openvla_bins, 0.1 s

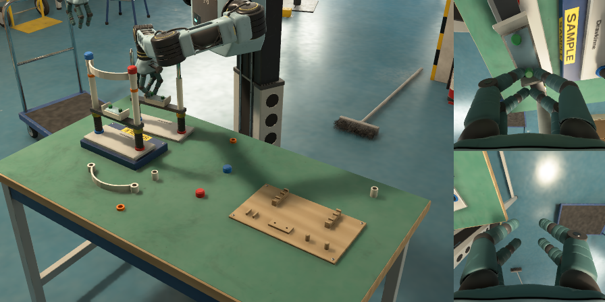R -588 -517 2243, 0 85 52, -71 -37 60, 29, tips 18 -23 131, 19 23 131, -19 23 131, -19 -22 131. L -290 -224 2072, 0 84 54, -74 36 -56, 10, tips 19 13 130, 19 -14 131, -19 -7 129, -19 8 129. Base. Camera 1787, 0 -85 -52

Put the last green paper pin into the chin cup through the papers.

128 128 128 128 128 128 68 128 128 128 128 128 128 128 128 128 128 128 128 128 125 126 127 128 128 35 128 128 128 128 128 128 128 128 128 128 128 128 128 128 128
